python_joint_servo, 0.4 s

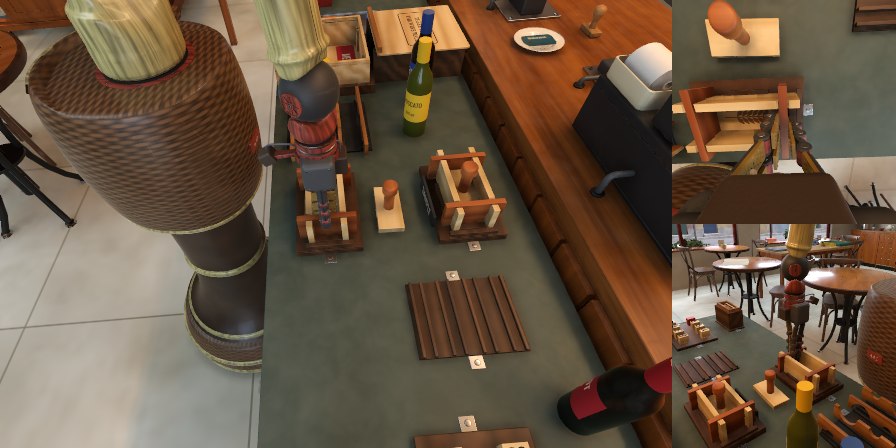R joints 27 17 47 107 1 9 -39, 383 -179 76, 0 0 -100, 19 -98 0, 11. Torso joints 368. Camera 490 -616 645, -12 59 -80, 99 12 -6
arm.servo_j([0.473, 0.295, 0.817, 1.865, 0.017, 0.162, -0.677])
arm.gripper.move(0.011)
torso.move(0.368)

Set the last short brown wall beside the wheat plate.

arm.servo_j([0.473, 0.295, 0.818, 1.865, 0.012, 0.160, -0.673])
arm.gripper.move(0.026)
